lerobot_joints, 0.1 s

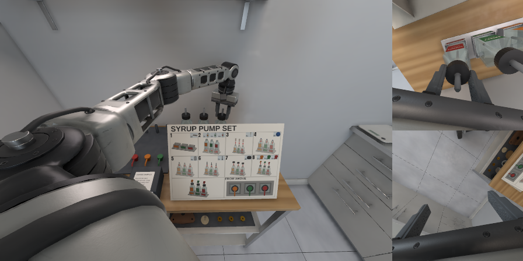R joints -18 131 40 103 -48 94 -145, 370 -284 433, 0 0 -100, 0 100 0, 110. L joints 86 37 -85 49 86 -90 25, 584 353 187, 0 0 -100, -25 97 0, 41. Torso joints 481. Base. Head 44 40. Camera 100 59 544, 55 54 -64, 70 -71 0
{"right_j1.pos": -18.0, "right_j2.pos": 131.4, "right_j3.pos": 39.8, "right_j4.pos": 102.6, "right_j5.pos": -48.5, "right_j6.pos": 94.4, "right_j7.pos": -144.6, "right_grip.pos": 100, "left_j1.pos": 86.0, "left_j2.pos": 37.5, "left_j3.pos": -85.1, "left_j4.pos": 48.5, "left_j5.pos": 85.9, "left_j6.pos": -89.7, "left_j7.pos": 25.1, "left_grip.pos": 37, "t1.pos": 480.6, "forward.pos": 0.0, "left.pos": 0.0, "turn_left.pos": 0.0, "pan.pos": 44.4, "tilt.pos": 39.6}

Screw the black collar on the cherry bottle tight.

{"right_j1.pos": -18.2, "right_j2.pos": 131.6, "right_j3.pos": 39.9, "right_j4.pos": 102.4, "right_j5.pos": -48.4, "right_j6.pos": 94.4, "right_j7.pos": -144.6, "right_grip.pos": 100, "left_j1.pos": 86.1, "left_j2.pos": 37.5, "left_j3.pos": -86.2, "left_j4.pos": 48.4, "left_j5.pos": 86.7, "left_j6.pos": -88.9, "left_j7.pos": -0.5, "left_grip.pos": 30, "t1.pos": 480.0, "forward.pos": 0.0, "left.pos": 0.1, "turn_left.pos": 0.0, "pan.pos": 44.3, "tilt.pos": 39.5}
